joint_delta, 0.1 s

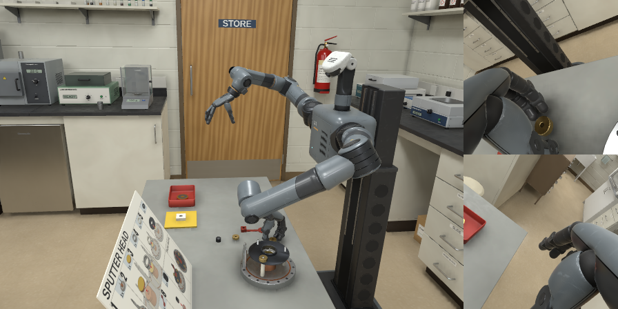R joints 72 101 -50 111 -88 71 -147, 521 -272 290, 0 -1 -100, 100 0 0, 96, tips 17 -13 122, 29 106 123, 6 107 125, -18 107 121. L joints 69 89 -97 98 -53 82 42, 380 315 16, 1 -1 -100, 83 56 0, 37, tips 17 -20 123, 26 -73 124, 6 -73 125, -13 -40 67. Torso joints 558. Base. Camera 636 1342 681, -10 -94 -33, -99 10 2

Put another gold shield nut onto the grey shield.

R501498500499499501500500 L498499499498500498498491t500495500i500504500m500504500r500501499 B500500500
